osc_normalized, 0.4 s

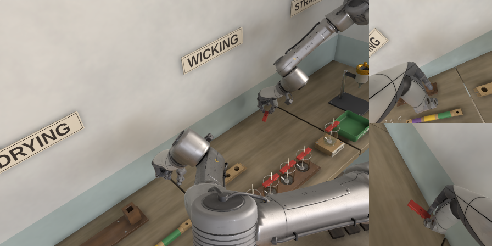R 675 -282 72, 8 -16 -98, 97 26 4, 3, tips 16 36 134, 17 63 135, 7 47 70, -11 45 61. L 645 348 253, 0 0 -100, -100 -5 0, 14, tips 15 -29 134, 16 -71 136, 7 -47 80, -11 -44 71. Base. Camera 96 775 1040, 56 -53 -64, -76 -64 -14

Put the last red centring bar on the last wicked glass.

[-0.248, 0.510, 0.137, 0.007, 0.007, -0.145, 1.00, 0.000, 0.000, 0.000, 0.000, 0.000, 0.000, 0.000, 0.006, -0.006, 0.000, 0.013, -0.004, 0.002, 0.002, -0.002, 0.000, 0.000, 0.000, 0.73, 0.000, 0.000, 0.000, 0.000, 0.000, 0.000, 0.000, 0.000, 0.000, 0.000, 0.000, 0.000, 0.000, 0.000, 0.000]
